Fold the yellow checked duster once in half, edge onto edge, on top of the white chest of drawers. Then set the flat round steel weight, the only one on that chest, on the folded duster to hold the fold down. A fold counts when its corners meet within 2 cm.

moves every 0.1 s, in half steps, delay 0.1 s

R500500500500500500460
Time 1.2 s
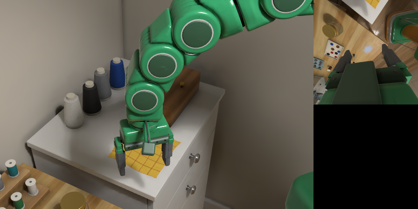C539 R498671402499600500596501529094e553563404

R504504510500498500460
R505508526500492500460
R507516548500486500460
R510524571500480500472
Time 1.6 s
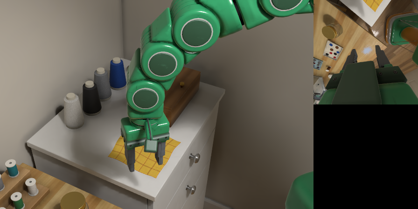C539 R499673408500600500594501535042e553564408

R511528587500474500500
R511528592500472500500
R512530596500474500500
R514532595501474501500
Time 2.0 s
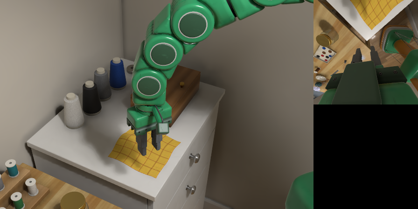C539 R501680428500600499585501553029e553567425

R515532594501472501500
R515532594501472499500
R514532595501472499500
R514532595500472500500e510530582
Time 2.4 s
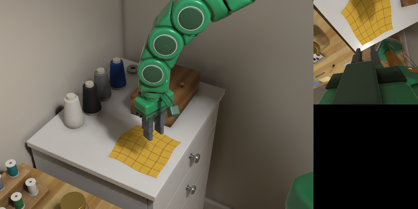C539 R505687449500600499571501570029e554573442

R515532594501474501500e512530582
R514532595501474501500
R511534587501474501500
R508538572501480501500
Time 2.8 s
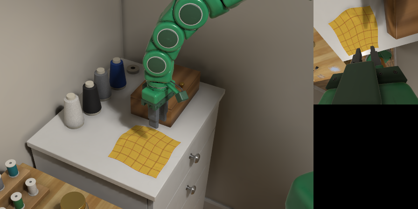C539 R508694469499600498556502583029e556580460

R506542552503486500500
R502548531501492499500
R503548514500496500500
R501544504
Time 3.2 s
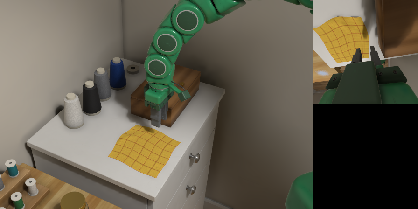C539 R509705477500600498549502587029e554588467

R500530500
hold
hold
hold
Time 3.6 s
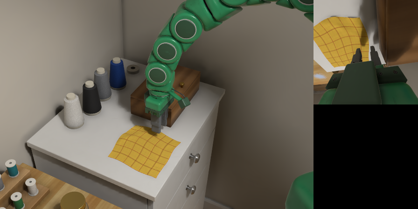C539 R509709477499600499549502587029e553590467

hold
R499502501
R499508501
R500510503
R500510503
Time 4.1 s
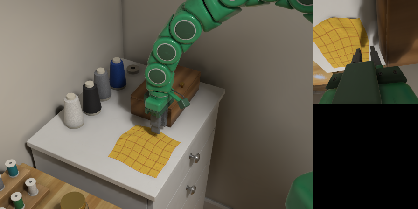C539 R508710477499600499549502587029e552591467

R500510503
R500512500
R500510500
R500510500
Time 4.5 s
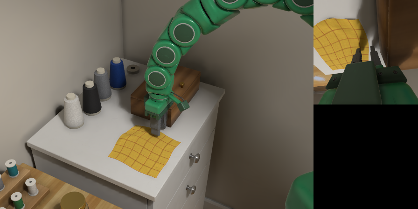C539 R508713477499600499549502587029e551593468

R500510500
R500510500
R500510500
R500510500
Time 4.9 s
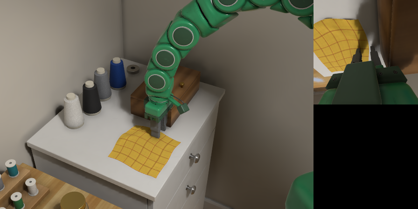C539 R508715477499600498549502587029e550595468

R500510500
R500500500
hold
hold
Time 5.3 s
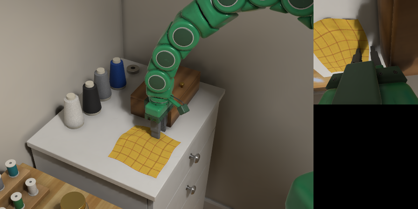C539 R508715477499600498549502587029e550595468

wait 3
R500502500
hold
R500504500
hold
hold
R499504499501500499493
R497502497501500499486
R497502494
R497504494500500500493
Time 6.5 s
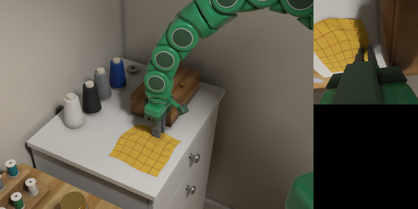C539 R508715477500600499549501587015e550595467

R497504494
R497502494500500500495
R497502494
R497502494
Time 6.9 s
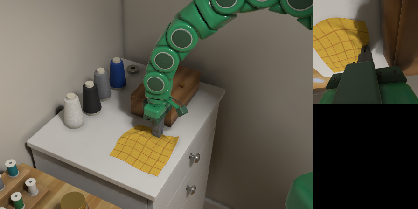C539 R507715475499600499549501587002e549595466

R497502494
R497502494501500499500
R497500494507500496500
R496498496513500493500
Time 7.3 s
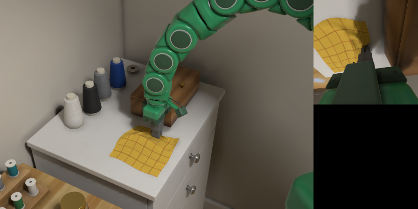C539 R507715474500600500549500587002e547595464

R496492496520500489500
R497488494526500486500
R497488494529500484500
R497488494529500484500
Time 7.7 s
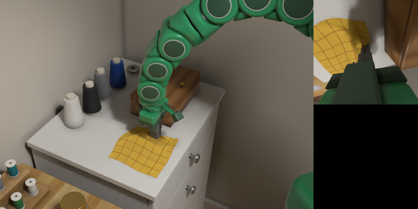C539 R506714473509598516549482586002e538593448

R496490493529500484500
R493494490529500484500
R495494489529500484500
R495494489529500484500
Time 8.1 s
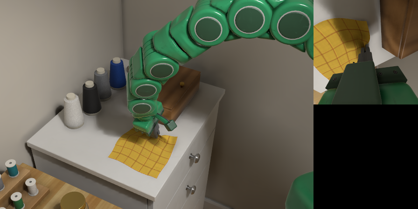C539 R505712472520591537545458579002e529598430

R497494491523500486500
R496496493516500490500
hold
R500498500503500497500
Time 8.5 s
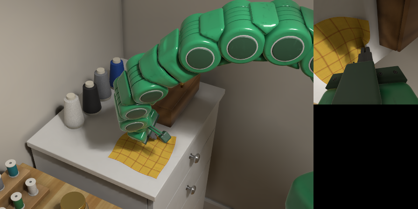C539 R504711470528582550541443571002e525602421

hold
R500500500500500500500
hold
hold
R499498493509500495500
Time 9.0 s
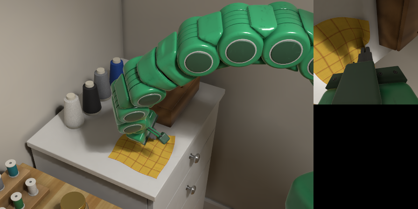C539 R504711470528582550540442571002e525603421

R495496483519500490500
R489494477524500488500
R488490473524500485500
R480486461517500489500
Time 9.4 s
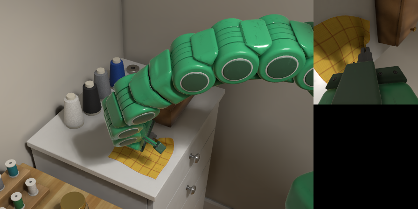C539 R502709466535570562534429561002e520610409

R477484453509500495500
R474486450
R473486448
R471490447
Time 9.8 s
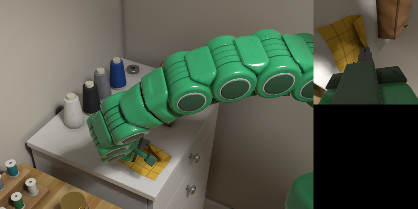C539 R496706455537567565533426558002e518612401

R476496449
R477508456
R478518463
R488524476
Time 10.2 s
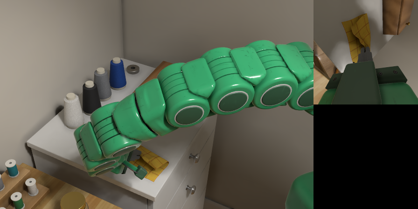C539 R491707445537567565533426558002e515616395

R495524486
R497516494
hold
R500498500
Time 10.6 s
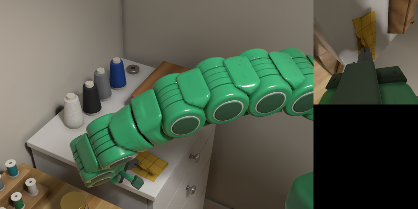C539 R490711443537567565533425558002e514619394

hold
hold
hold
R500500500500500500512
hold
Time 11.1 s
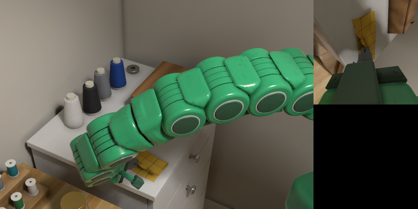C539 R490711443537567565533426558003e514619394

hold
hold
R500500500497500503500
R500500500491500505500
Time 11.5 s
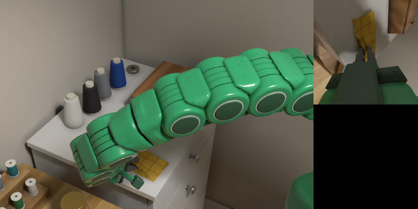C539 R490711443536568564533426559014e515618394

R499502499481500510500
R497506497474500514500
R499506496470500518500
R494502494467500521500
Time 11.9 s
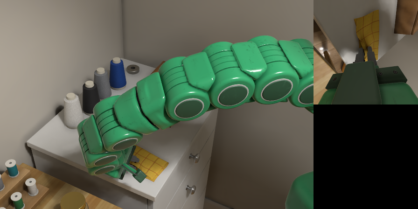C539 R489712442529581551540441571014e518609401

R497502494467500518500
R497504494467500518500
R495502491468500519500
R493502487468500519500
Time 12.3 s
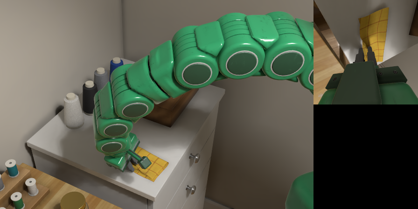C539 R489713440517594529547467582014e523600413

R489500483467500518500
R485496476469500516500
R489478480473500515540e531474561
R493452496478500515540
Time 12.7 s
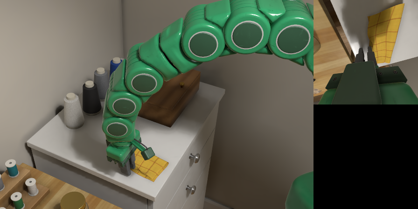C539 R486711436504600507549492587019e529594426

R498438524487500510540
R499436559494500506536
R497436581
R498436588501500501500
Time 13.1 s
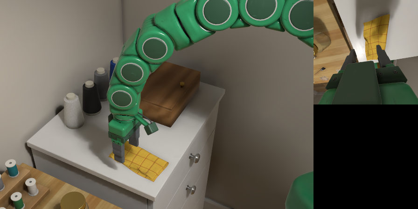C539 R485697447498600500549500587069e537585439

R500438589503500503500
R500440589
R498444590503500503500
R499454595503500503500
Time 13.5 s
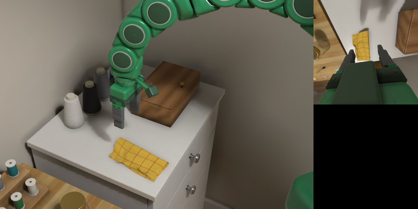C539 R485684467496600502549500587069e543579450

R498464599503500503500
R498476605503500503500
R501488605503500503500
R498494607504502504500
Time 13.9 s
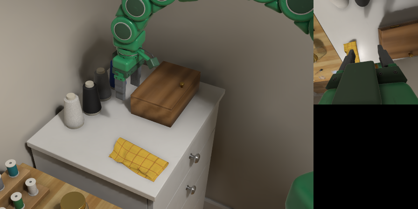C539 R485678490494600503549500587069e545581463

R498500607504500504500
R498502607504500504500
R498502605503500503500
R496500606504500504500e489546546
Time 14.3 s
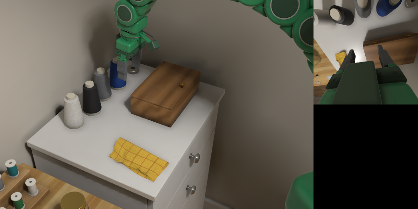C539 R484677514491600505550500587069e543588475

R496504603504500504500e486552544
R498502599e484554543
R498502596503500503500e482558545
R497500586504500504500e488552548
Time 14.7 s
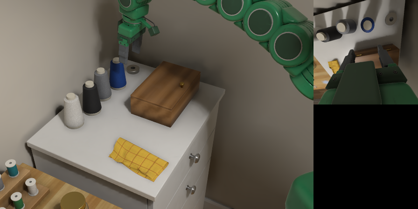C539 R484678536489599506550500587069e540600485

R497502583504500504500e496544556
R498504571e500538558
R499510557e503536552
R496508551501500504500e506538547
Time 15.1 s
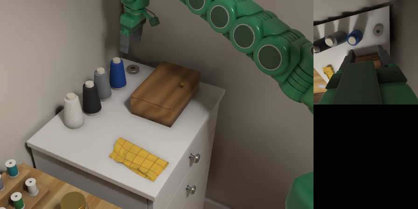C539 R484678552487599508550499587069e539609498

R499512548e505552548
R499514545e503560544
R499532534501500501500e505554537
R499540528e509548533
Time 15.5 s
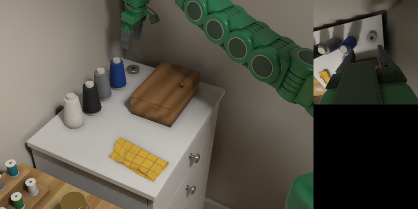C539 R484682562486599509550499587069e540622507

R499544525e512554536
R498542516500500503500
R497536506
R500534503
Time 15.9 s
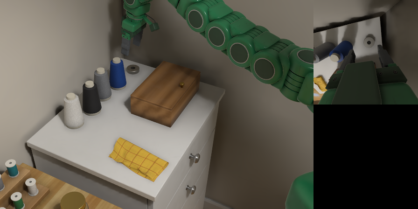C539 R483692565485599509550500587069e542628512

R501536501
R501538499
R499540499
R500538500
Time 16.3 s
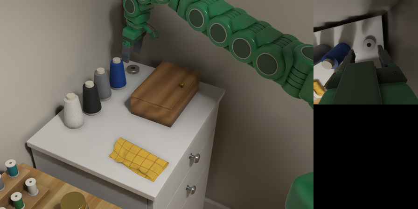C539 R483700566485598509550500587069e542628512

R500520500
hold
hold
hold
hold
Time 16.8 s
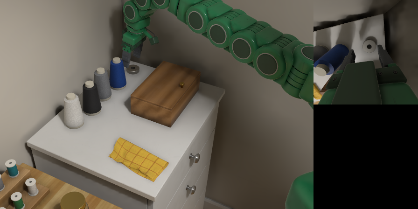C539 R484703565485598509550500587069e542629512

R504516507
R508534514
R508540514
R504534510
R501528504
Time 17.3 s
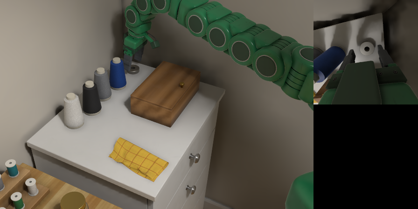C539 R485710568485599509550500587069e542635514

R501522501
R501512499
R501504499
hold
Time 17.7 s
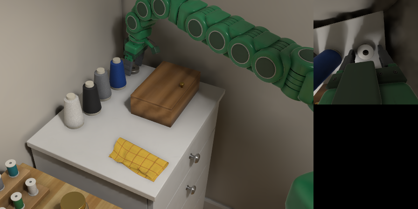C539 R485714568485598509550500587069e542636514

R500500500500500500460
R500500500500500500460
R500500500500500500460
R500498500500500500460
